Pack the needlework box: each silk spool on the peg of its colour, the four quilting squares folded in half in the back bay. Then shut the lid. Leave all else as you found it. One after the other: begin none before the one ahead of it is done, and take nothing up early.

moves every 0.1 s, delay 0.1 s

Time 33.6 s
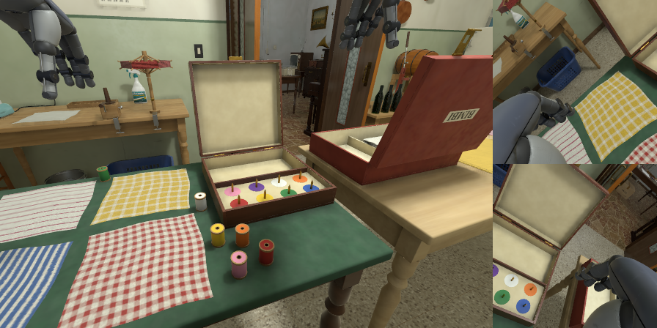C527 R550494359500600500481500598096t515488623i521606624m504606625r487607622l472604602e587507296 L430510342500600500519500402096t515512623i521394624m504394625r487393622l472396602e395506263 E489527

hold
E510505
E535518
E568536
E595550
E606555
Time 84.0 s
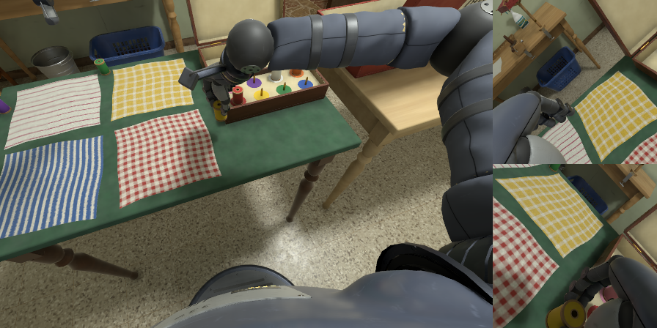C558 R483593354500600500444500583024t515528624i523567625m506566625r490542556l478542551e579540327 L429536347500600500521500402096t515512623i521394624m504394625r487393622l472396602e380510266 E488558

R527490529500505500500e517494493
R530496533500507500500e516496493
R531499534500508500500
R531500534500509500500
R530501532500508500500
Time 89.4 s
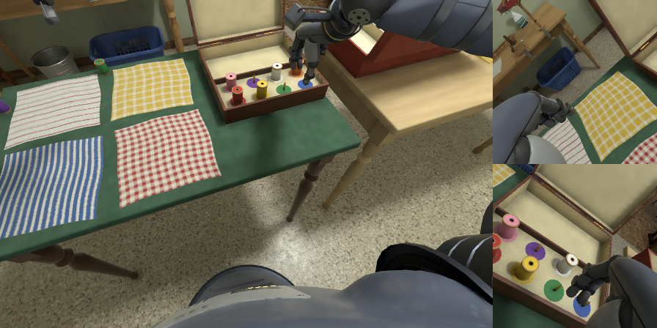C558 R535581366500600500476500597044t515517624i524576625m506576625r490540566l478539560e614538303 L429536347500600500521500402096t515512623i521394624m504394625r487393622l472396602e380510266 E488558

R533483477500505500500
R532483478499505500500
R529485480499505500500
R523487484500504500500
R515491489
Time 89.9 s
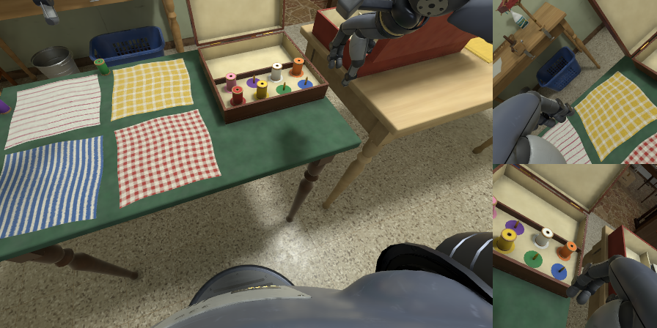C558 R552572354499600500486500599044t515517624i524576625m506576625r490540566l478539560e625540288 L429536347500600500521500402096t515512623i521394624m504394625r487393622l472396602e380510266 E488558

R508495494499501499500
hold
hold
hold
hold
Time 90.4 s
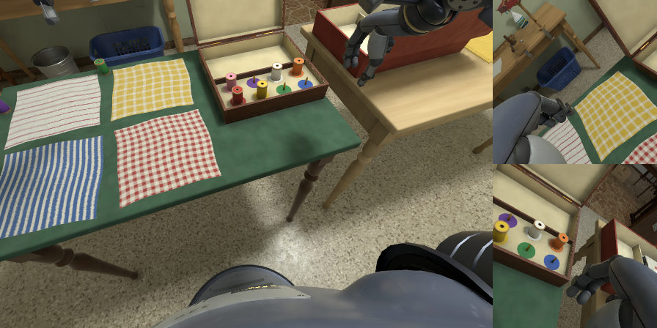C558 R555570352500600500488500599044t515517624i524576625m506576625r490540566l478539560e626540286 L429536347500600500521500402096t515512623i521394624m504394625r487393622l472396602e380510266 E488558

B503500496
B513500483
B525499465
R502503504 L501502505 B537498449
R503503504 L503502506 B544498440
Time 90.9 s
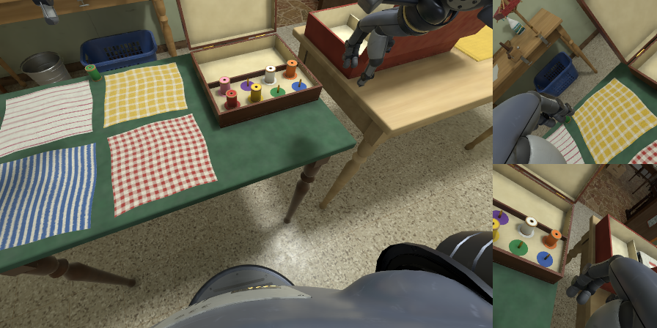C558 R555570352500600500488500599044t515517624i524576625m506576625r490540566l478539560e627540287 L429535348500600501521500402096t515512623i521394624m504394625r487393622l472396602e381510273 E488558

B547497437
B544497438
B538498448
B528499463
L499499497 B516499480
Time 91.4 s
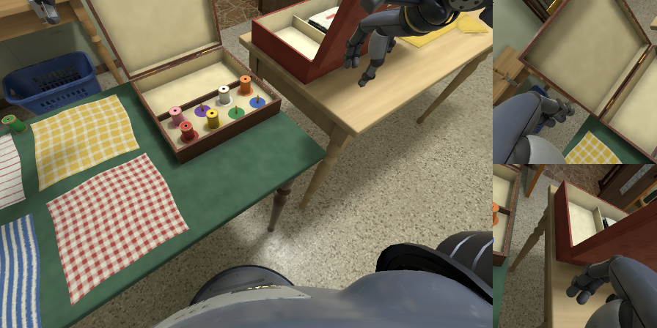C559 R555571351500600499488501599044t515517624i524576625m506576625r490540566l478539560e626540285 L429536347500600500521500402096t515512623i521394624m504394625r487393622l472396602e381510268 E488558

L498499496
R498498497 L498498495
hold
hold
hold
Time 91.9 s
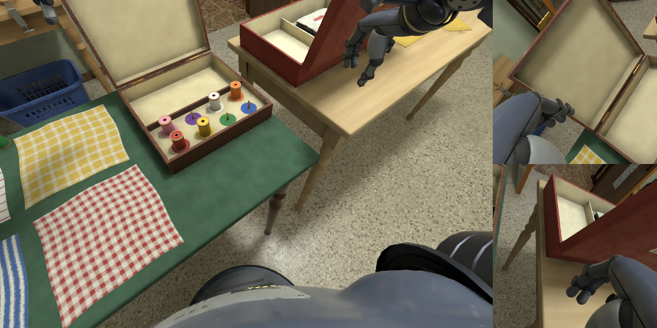C558 R555570352500600500488500599044t515517624i524576625m506576625r490540566l478539560e626540287 L429535347500600500521500402096t515512623i521394624m504394625r487393622l472396602e381510267 E488558

hold
hold
hold
hold
hold
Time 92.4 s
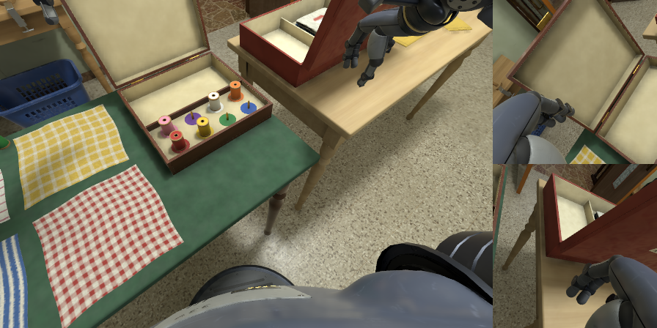C558 R555570352500600500488500599044t515517624i524576625m506576625r490540566l478539560e626540287 L429536347500600500521500402096t515512623i521394624m504394625r487393622l472396602e380510267 E488558

hold
Li501500500r500508501l500501501
Li502500500m501500500r500538496l502520507
Li502500500m502500500r502562471l505552498
Lr502551451l507561471
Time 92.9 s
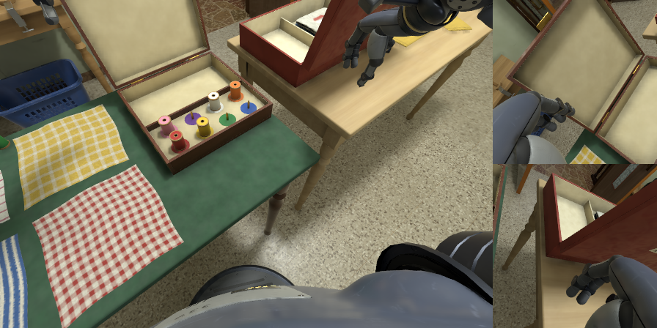C558 R555570352500600500488500599044t515517624i524576625m506576625r490540566l478539560e626540287 L429536347500600500521500402096t515512623i523395624m505394625r487422620l473410608e380510266 E488558

Lr503524453l505538452
Ll502511465
Lr500500491l500499484
Lr500500498
L497502500t500492501i500511501m500508500r500500499l500500497
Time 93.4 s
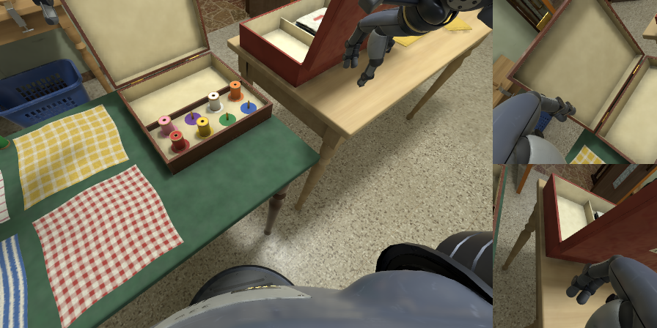C558 R555571352500600500488500599044t515517624i524576625m506576625r490540566l478539560e626540286 L429536347500600500521500402096t515512623i523394624m506394625r490460567l479461562e380510266 E488558

L492505500500499500500t500488501i500515501m500512500
L484510499500498500500t500487501i501513500m500512500
L474516498500497500500t500488500i501511500m500512500
L466520498500496500500t500487500i500512500m500512500
L462523498500495500500t500488500i500505500m500512500
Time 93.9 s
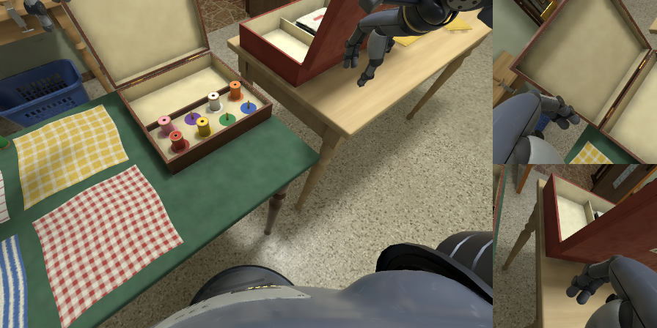C558 R555571352500600500488500599044t515517624i524576625m506576625r490540566l478539560e626540286 L420541347500600500524500403067t515495624i524414625m506411625r490460566l478461560e375516262 E488558

L461524498500495500500t500495500i500505500m500505500e485515482
L461524499500495500500t500497500i500503500m500505500
L461523498500495500500i500502500m500502500
L460524498500495500500t501487498i499506499m500507498r500499498l501500498
L460524498500495500500t500497500i500502500m500502500r500499500l501500500
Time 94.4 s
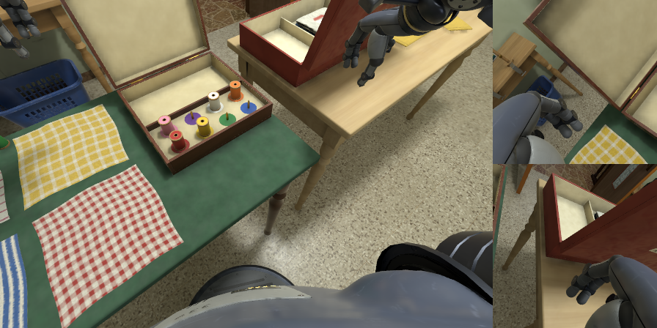C558 R555570352500600500488500599044t515517624i524576625m506576625r490540566l478539560e626540286 L399554346500600500533500406049t515486624i524421625m506421625r490460566l478461560e367525253 E488558

L461525498500495500500t500502500i500499500m500499500
L461524498500495501500r500500501l500500501e493511486
L461524498500495501500e494509487
L461523499500495500500
L461524498500495500500
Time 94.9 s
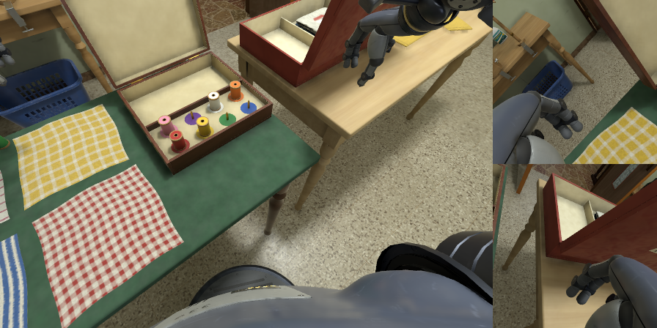C558 R555571352500600500488500599044t515517624i524576625m506576625r490540566l478539560e626540286 L377568345500600500542500409048t515485624i524422625m506421625r490460566l479461560e363532246 E488558

L461524498501495500500
L461524498501495500500
L461524498500495500500
L461524498500495501500
L461524499500495501500
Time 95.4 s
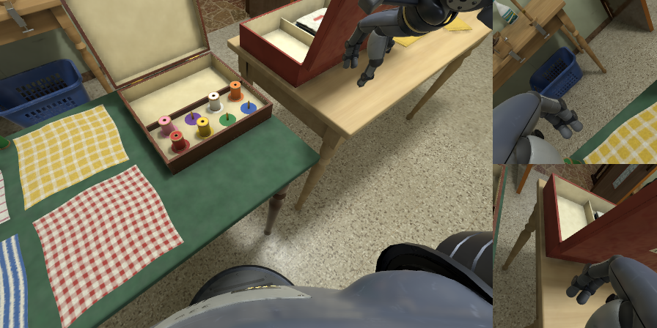C558 R555571352500600500488500599044t515517624i524576625m506576625r490540566l478539560e626540286 L355581344501600500550499414049t515485624i524422625m506421625r490460566l479461560e362538242 E488558

L462523499500495500500e500504501
L464523498500495500500e500504503
L467523498e500506504
L473524498501498501500e500506504
L479523499
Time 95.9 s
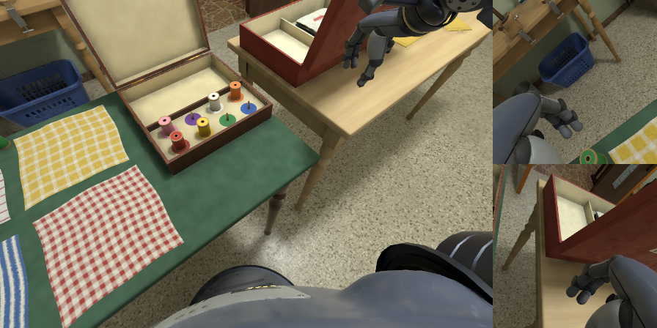C558 R555571352500600500488500599044t515517624i524576625m506576625r490540566l478539560e626540286 L336594343500600499557499418049t515485624i524421625m506421625r490460566l479461560e362541244 E488558

L486521499
L493519499500500500500
L497515500
L499510500
L500505500
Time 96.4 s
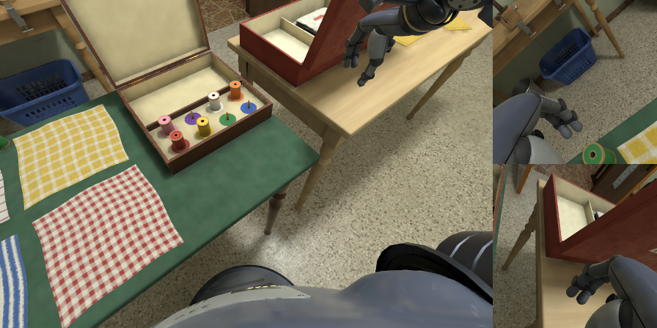C558 R555570352500600500488500599044t515517624i524576625m506576625r490540566l478539560e626540286 L330604343500600500557500418049t515485624i524421625m506421625r490460566l479461560e362544245 E488558

hold
hold
hold
L501503500
L501506500
L501509501
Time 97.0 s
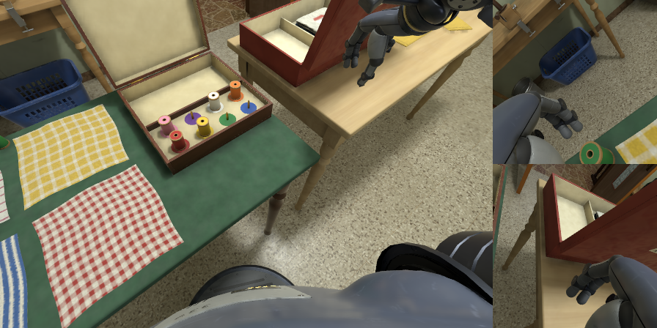C558 R555570352500600500488500599044t515517624i524576625m506576625r490540566l478539560e626540287 L331606343500600500557500418049t515485624i524421625m506421625r490460566l479461560e362544245 E488558

L500512502
L500514501
L501513500
L501510500
L500507500
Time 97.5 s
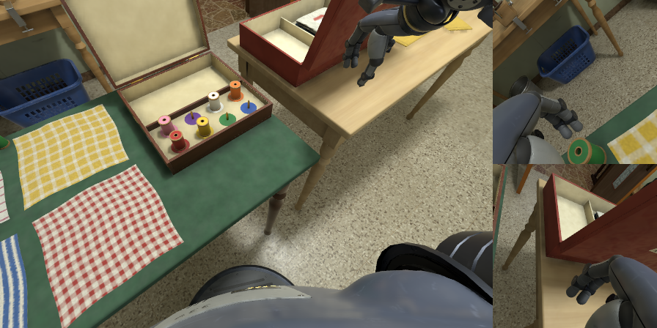C558 R555570352500600500488500599044t515517624i524576625m506576625r490540566l478539560e626540286 L331612343500600500557500418049t515485624i524421625m506421625r490460566l479461560e362546247 E488558

hold
L500500500
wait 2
Lt500495500i500504500m500504500
Lt500487500i500512500m500511500
Lm500511500
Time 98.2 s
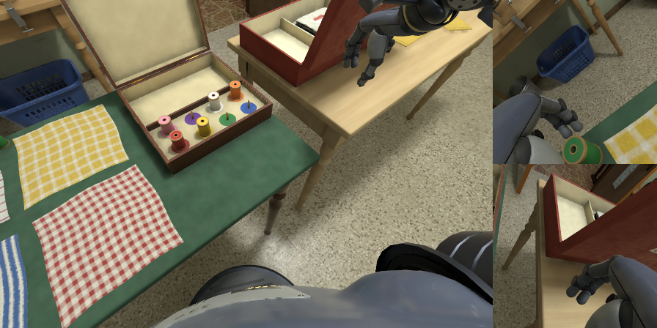C558 R555570352500600500488500599044t515517624i524576625m506576625r490540566l478539560e626540287 L331614343500600500557500418043t515482624i524424625m506424625r490460566l479461560e362547247 E488558

Lt500490500i500510500m500510500
Lt500498500i500501500m500501500r500500499
L500500500t500494498i499502499m500501499r500500497l500500498
Lt501489497i499504499m500503498l501500497
Lm500504498r500500497
